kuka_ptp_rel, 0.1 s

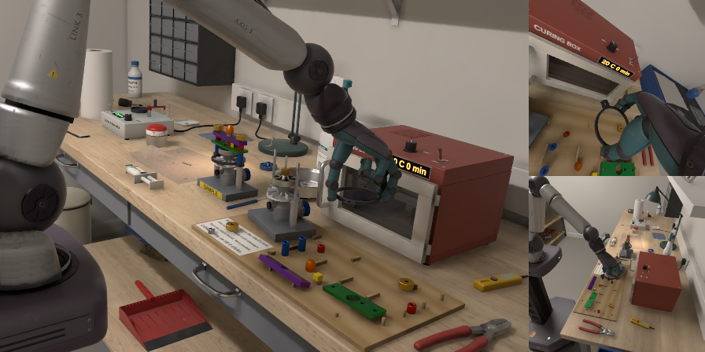R joints -15 20 -29 103 6 23 8, 579 -91 147, 1 0 -100, 93 -37 1, 75, tips 16 2 124, 23 92 125, 6 92 125, -10 41 57, -22 41 52. Torso joints 665. Base. Camera -97 -702 456, 58 75 -31, 80 -59 7

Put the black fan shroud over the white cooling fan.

PTP_REL {A1 2.43, A2 -0.50, A3 4.95, A4 -0.94, A5 3.67, A6 1.50, A7 -8.32}
GRIP(60.1)
